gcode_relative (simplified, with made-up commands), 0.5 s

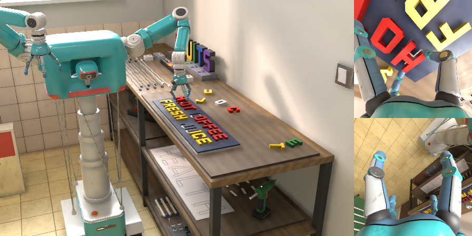R 359 -217 323, 0 0 -100, 0 100 0, 126, tips 0 -73 123, 72 0 123, 0 72 123, -72 0 123. L 226 472 56, 5 1 -100, 0 -100 -1, 55, tips 0 34 123, 98 0 106, 0 -35 124, -98 0 106. Base. Camera 2191 -263 844, -86 31 -40, 35 94 -2

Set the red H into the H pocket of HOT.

T2 G91 G1 X-0.2 Y1.1 Z-9.4 A0.0 B0.0 C0.0 S40.6
